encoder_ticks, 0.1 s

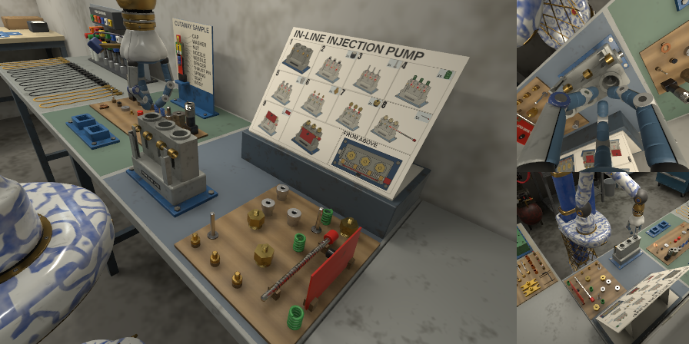R joints -28 8 -5 114 1 57 -2, 408 147 1005, 1 0 -100, 91 41 1, 16, tips 0 -16 147, 14 8 147, -14 8 147. Torso joints 512. Base. Camera 110 -453 1237, 63 56 -54, 69 -72 7
1729,2142,1987,3350,2054,2697,2029,16,0,-16,147,14,8,147,-14,8,147,512,0,0,2048

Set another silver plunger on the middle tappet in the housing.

1773,2096,1961,3392,2051,2702,1959,19,0,-18,147,15,9,147,-15,9,147,512,0,0,2048
